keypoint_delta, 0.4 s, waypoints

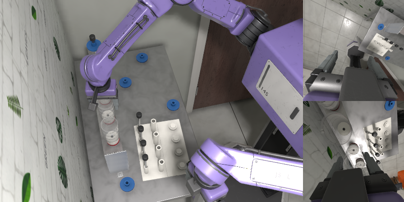R -161 988 607, 1 100 0, 100 -1 2, 67. L 124 836 256, 0 100 0, -44 0 90, 94. Base. Camera 2020, 0 85 53, 100 0 0

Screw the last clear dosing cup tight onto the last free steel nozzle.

R500500499525501442475501560 L500500500 B500500500
